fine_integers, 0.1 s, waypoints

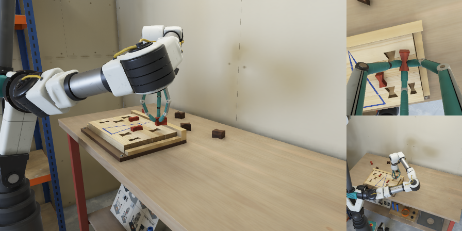R 447 -314 952, 1 -1 -100, -79 -62 -1, 12, tips 0 -12 199, 10 6 199, -11 7 199. Base. Camera -183 -1017 1215, 69 68 -26, 70 -71 -2
44661,-31367,95211,-28262,13705,-245,1233,0,-1215,19901,1029,650,19939,-1138,704,19907,0,0,0

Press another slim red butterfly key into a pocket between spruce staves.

35878,-30277,94669,-29353,11177,49,18,0,-252,19576,-224,-290,19392,72,-3,19426,-7,40,1
